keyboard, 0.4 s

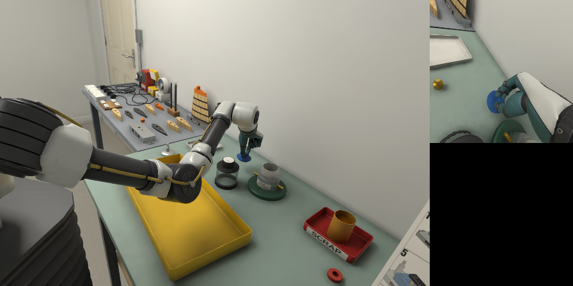R 152 476 837, 0 100 0, 43 0 90, 8, tips 15 35 125, 24 57 126, 7 60 126, -10 40 63, -21 39 57. Base. Camera 552, 4 47 88, 100 -8 0

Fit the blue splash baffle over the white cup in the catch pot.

> d34 r58 s52 e1 x8 middle -1 -1 -1 ring 0 0 -5 little 0 0 -3
